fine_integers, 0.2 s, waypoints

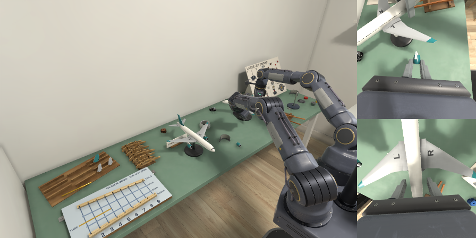R 652 -409 105, 8 6 -99, 58 -82 0, 55. L 618 -230 94, 10 -59 -80, -98 6 -17, 18. Base. Camera -43 858 848, 65 -55 -53, -65 -76 -1
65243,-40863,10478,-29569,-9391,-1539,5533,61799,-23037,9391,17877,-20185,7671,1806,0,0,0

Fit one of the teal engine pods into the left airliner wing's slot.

65262,-40785,10228,-29575,-9388,-1549,5533,61796,-23034,9400,17875,-20185,7675,1230,-8,19,3
